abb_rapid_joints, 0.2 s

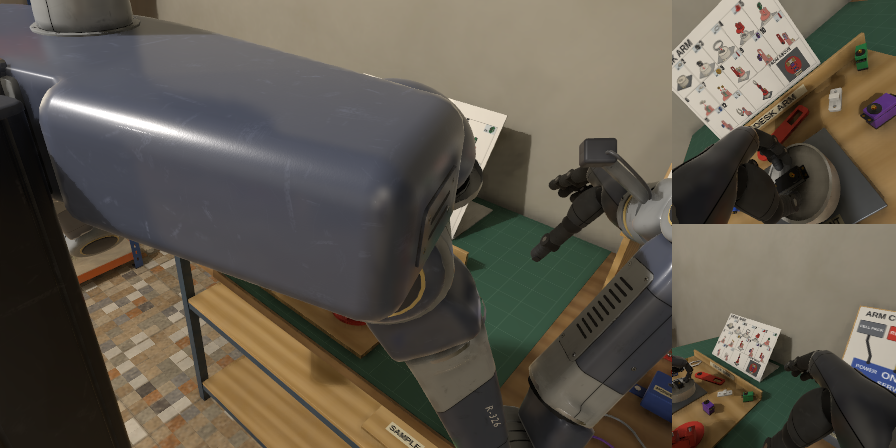R joints 72 34 -13 118 79 -106 5, 380 -332 329, 29 53 -79, 95 -3 32, 96, tips 15 -12 123, 21 106 124, 4 106 125, -13 107 122, -28 104 102. L joints 35 40 -67 85 28 -65 17, 564 111 68, -1 -2 -100, -95 31 1, 34, tips 15 -22 124, 23 -71 125, 6 -71 125, -10 -40 65, -22 -39 57. Torso joints 642. Base. Camera -221 -310 657, 76 35 -55, 43 -90 3
T_ROB_R: MoveAbsJ [72.3,33.8,-13.1,118.0,79.2,-105.6,5.1], vmax, fine, tool0;
T_ROB_R: g_MoveTo 96.0;
T_ROB_R: Set_thumb [14.9,-12.1,123.1];
T_ROB_R: Set_index [21.1,105.7,124.2];
T_ROB_R: Set_middle [4.0,106.3,125.3];
T_ROB_R: Set_ring [-12.5,106.7,121.6];
T_ROB_R: Set_little [-28.1,104.4,102.2];
T_ROB_L: MoveAbsJ [35.3,40.4,-66.8,84.5,28.1,-64.7,17.0], vmax, fine, tool0;
T_ROB_L: g_MoveTo 33.9;
T_ROB_L: Set_thumb [15.3,-22.2,124.5];
T_ROB_L: Set_index [23.3,-70.9,125.3];
T_ROB_L: Set_middle [6.4,-71.3,124.9];
T_ROB_L: Set_ring [-9.9,-39.9,65.1];
T_ROB_L: Set_little [-21.5,-39.1,57.3];
Set_torso [641.8];
Set_base [0.0,0.0,0.0];

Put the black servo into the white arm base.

T_ROB_R: Set_thumb [14.9,-12.0,123.1];
T_ROB_L: MoveAbsJ [35.2,40.6,-66.7,84.8,28.3,-65.2,17.1], vmax, fine, tool0;
T_ROB_L: g_MoveTo 17.8;
T_ROB_L: Set_thumb [16.3,-35.2,122.5];
T_ROB_L: Set_index [23.3,-64.9,124.3];
T_ROB_L: Set_middle [6.4,-66.3,123.9];
T_ROB_L: Set_ring [-9.9,-39.9,62.1];
T_ROB_L: Set_little [-21.5,-40.1,55.3];
Set_base [0.2,0.1,0.0];
